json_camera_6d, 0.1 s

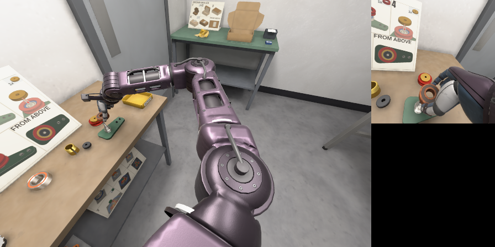R -341 -35 550, -31 79 52, -60 -59 54, 28, tips 13 11 105, 13 65 106, 5 37 54, -8 34 49, -18 34 44. Base. Camera 479, 0 -67 -74
{"arm": {"position": [-0.341, -0.035, 0.550], "rotation": [-0.733, 0.148, -0.664, -0.604, -0.591, 0.535], "gripper": 0.028, "thumb": [0.013, 0.011, 0.105], "index": [0.013, 0.065, 0.106], "middle": [0.005, 0.037, 0.054], "ring": [-0.008, 0.034, 0.049], "little": [-0.018, 0.034, 0.044]}, "base": [0.000, 0.000, 0.000]}

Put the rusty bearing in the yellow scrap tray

{"arm": {"position": [-0.325, -0.073, 0.575], "rotation": [-0.741, 0.186, -0.645, -0.611, -0.586, 0.533], "gripper": 0.013, "thumb": [0.014, 0.029, 0.102], "index": [0.015, 0.046, 0.101], "middle": [0.005, 0.037, 0.053], "ring": [-0.008, 0.034, 0.048], "little": [-0.018, 0.034, 0.043]}, "base": [0.000, 0.000, 0.000]}
